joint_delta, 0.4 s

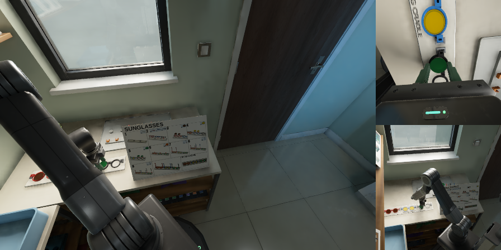R joints -3 56 94 0 30 -53, 530 -42 35, 0 0 -100, 82 -57 0, 43. Torso joints 493. Base. Head -46 45. Camera -112 -59 777, 49 -51 -71, -72 -69 0

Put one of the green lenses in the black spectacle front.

R500506500500495500515 B500500500
